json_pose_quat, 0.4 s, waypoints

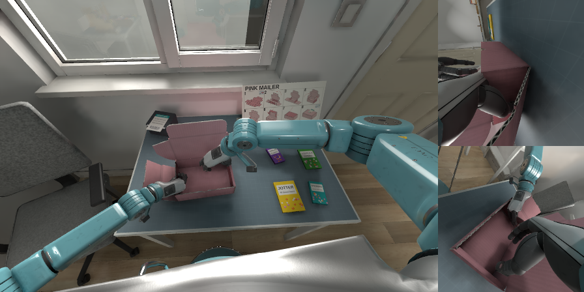R 439 -54 120, 24 -17 -96, 3 98 -17, 57, tips 15 11 124, 21 83 125, 4 83 125. L 459 116 26, 76 1 -65, -1 100 0, 0, tips 13 -39 124, 21 -51 125, 3 -51 125. Base. Camera 135 -11 654, 60 -9 -80, -15 -99 0
{"right": {"position": [0.439, -0.054, 0.120], "rotation": [0.120, 0.003, 0.989, -0.087], "gripper": 0.057, "thumb": [0.015, 0.011, 0.124], "index": [0.021, 0.083, 0.125], "middle": [0.004, 0.083, 0.125]}, "left": {"position": [0.459, 0.116, 0.026], "rotation": [0.420, -0.004, 0.908, 0.001], "gripper": 0.000, "thumb": [0.013, -0.039, 0.124], "index": [0.021, -0.051, 0.125], "middle": [0.003, -0.051, 0.125]}, "base": [0.000, 0.000, 0.000]}

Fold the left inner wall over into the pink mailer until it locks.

{"right": {"position": [0.441, -0.023, 0.089], "rotation": [0.013, 0.036, 0.999, -0.029], "thumb": [0.015, 0.012, 0.124], "middle": [0.004, 0.082, 0.125]}, "left": {"position": [0.460, 0.117, 0.024], "rotation": [0.425, -0.002, 0.905, 0.001], "thumb": [0.017, -0.074, 0.105], "index": [0.019, -0.027, 0.113], "middle": [0.005, -0.037, 0.116]}}
